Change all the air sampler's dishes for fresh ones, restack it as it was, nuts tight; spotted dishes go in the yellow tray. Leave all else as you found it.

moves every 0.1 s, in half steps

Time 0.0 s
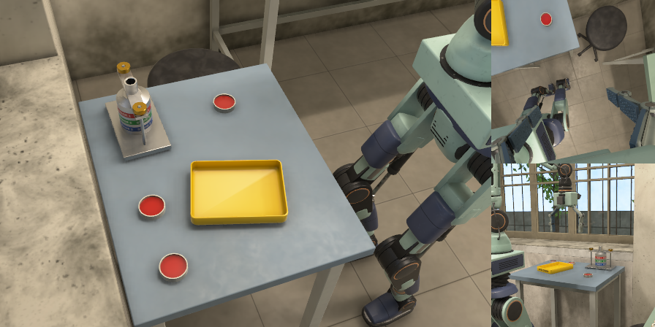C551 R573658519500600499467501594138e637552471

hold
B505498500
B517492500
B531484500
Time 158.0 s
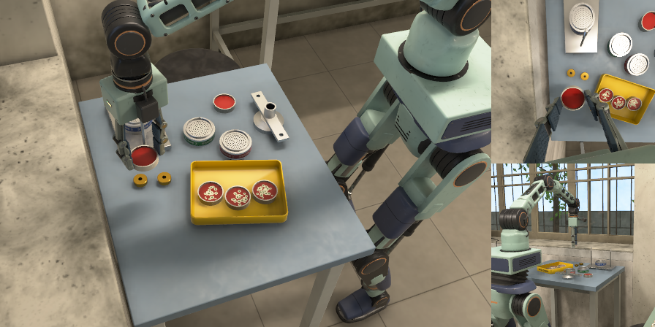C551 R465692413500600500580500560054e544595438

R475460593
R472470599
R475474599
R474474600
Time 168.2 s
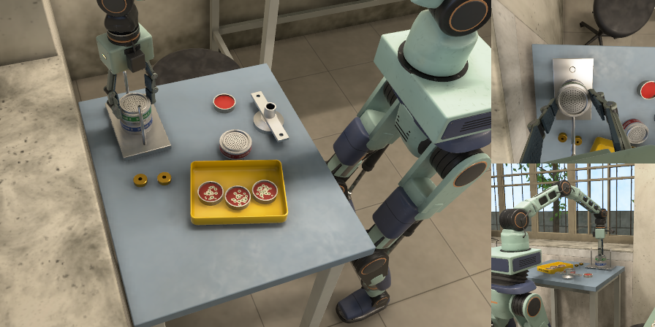C551 R452711461500600500579500561072e532604461

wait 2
R500502500
R500506500
R500508500
R500508500
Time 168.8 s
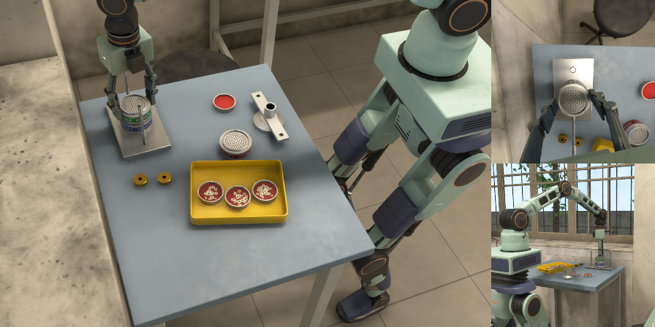C551 R452712461500600500579500561072e532605461

R500508500
R500510500
R500508500
hold
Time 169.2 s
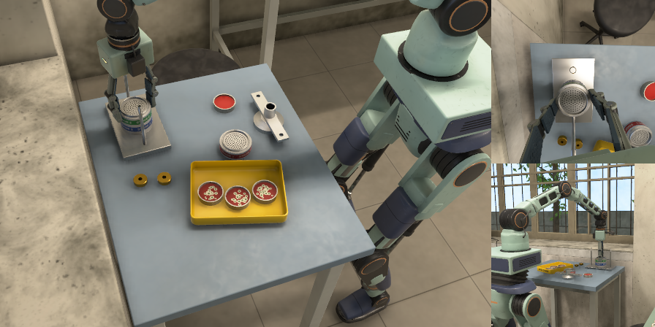C551 R452714461500600500579500561072e531606461

hold
R500502500500500500517
hold
hold
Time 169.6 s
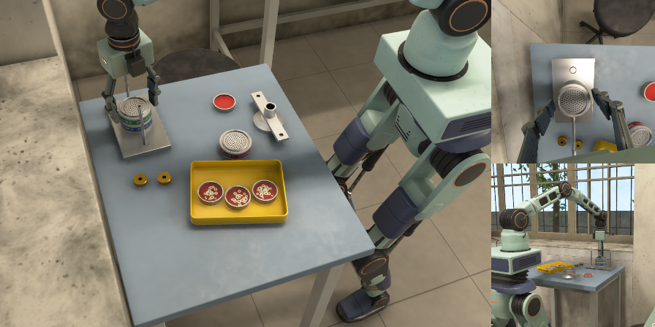C551 R452714461500600500579500561090e531606461

hold
R500492500
R500480500
R505462503
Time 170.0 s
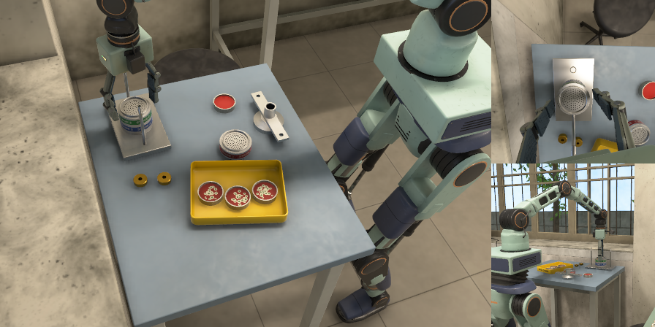C551 R452711461500600500579500561090e532605461

R512444505
R533444514
R566468527
R585494537500500500481
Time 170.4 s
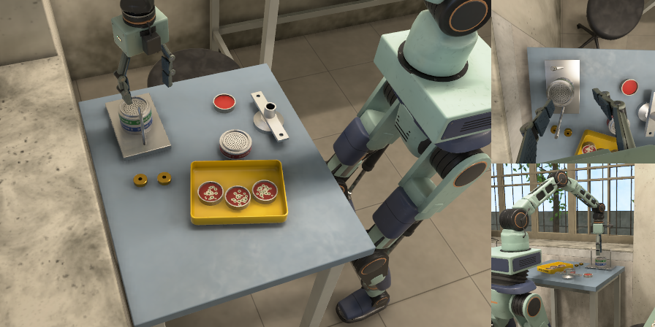C551 R460702465500600500579500561090e539592462

R590510539
R592518539
R592522539e537456524
R591524537
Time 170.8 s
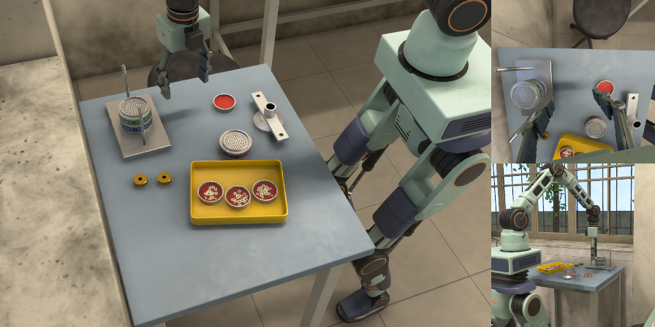C551 R483706474499600500579501561090e548580466

R591526537
R585532537
R577546533
R557554522
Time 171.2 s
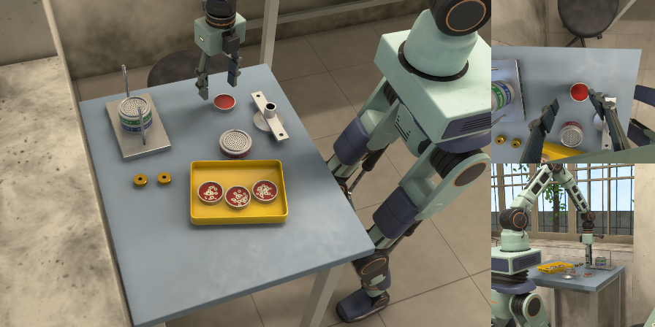C551 R501715481499600500579501561071e554574471

R530550511
R510536505
R503522503
R500510500
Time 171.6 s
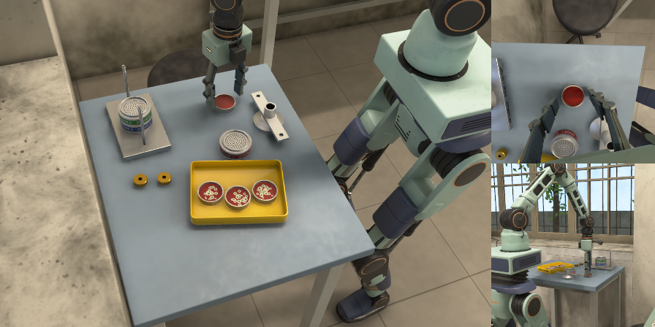C551 R503722482500600500579500561071e550578472

hold
hold
hold
R500502500
R500504500
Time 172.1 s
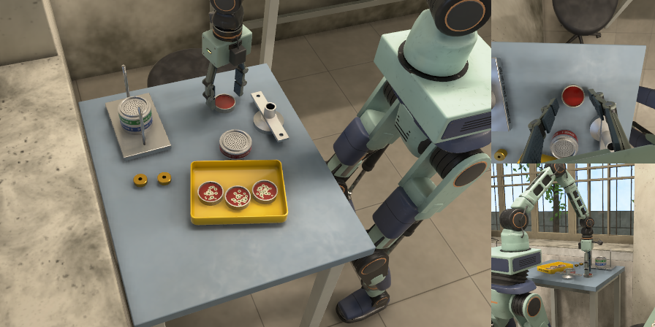C551 R503722482500600500579500561071e550578472

R500508500
R500510500
R500512500
R500512500
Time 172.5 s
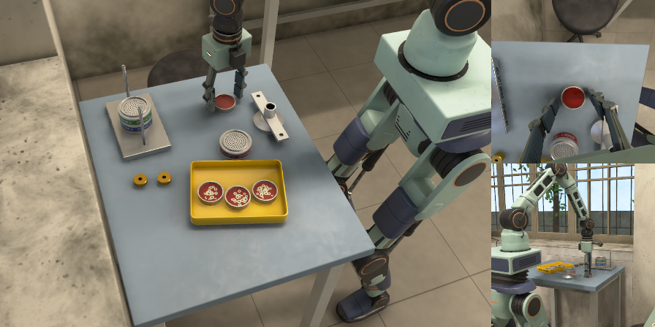C551 R503724482500600500579500561071e548579472

R500508500
hold
hold
R500500500500500500481
hold
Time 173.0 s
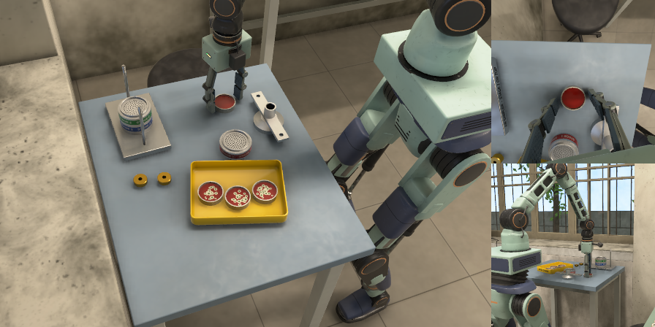C551 R503725482500600500579500561068e548580472

hold
hold
hold
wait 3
R500488500
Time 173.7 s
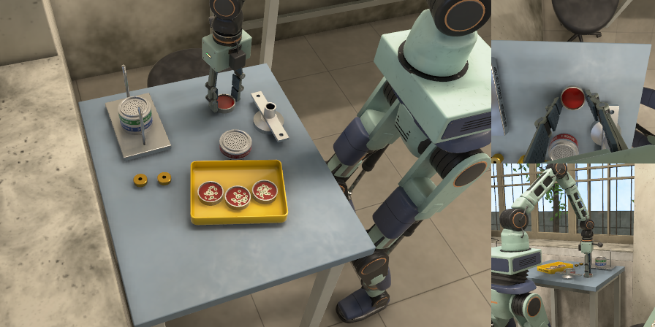C551 R503725482500600500579500561054e548580472

R496472498
R486454493
R470444487
R449444478
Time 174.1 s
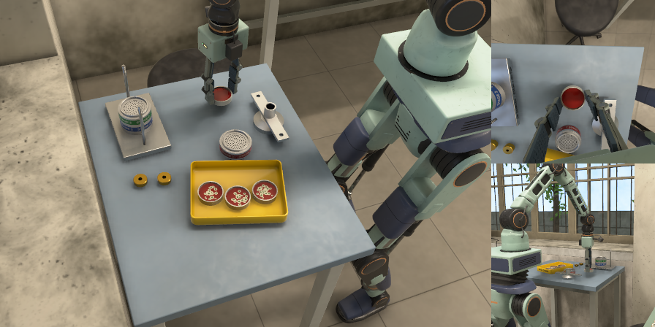C551 R500716481500600500579500561054e552576471

R430450471
R419458465
R416466465
R416466465
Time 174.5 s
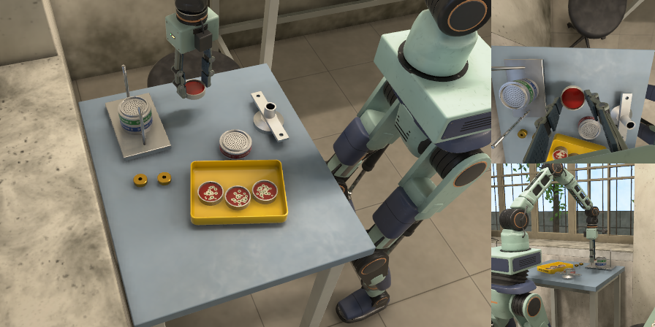C551 R483706474500600500579500561054e549579466

R415466463
R415468463
R415472463
R416488465
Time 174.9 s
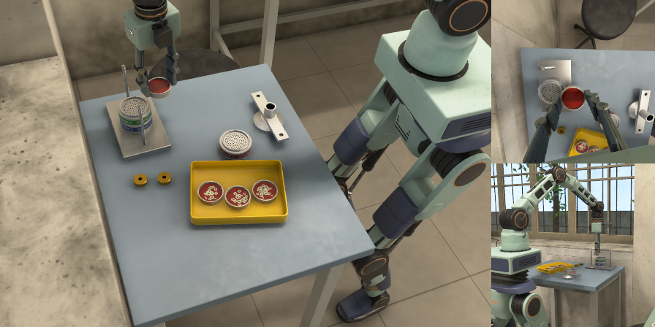C551 R464699466501600500579499561054e541588463

R423506467
R449524478
R476532491
R494524500
